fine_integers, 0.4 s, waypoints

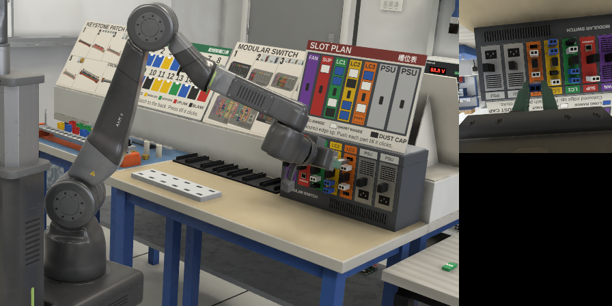R 467 -458 156, 92 -20 -35, 21 98 0, 18. Base. Camera -1108 -1046 574, 85 47 -24, 50 -86 7
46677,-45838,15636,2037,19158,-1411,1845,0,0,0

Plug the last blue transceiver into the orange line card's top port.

47075,-45854,15696,2058,19174,-1395,45,11,-3,3
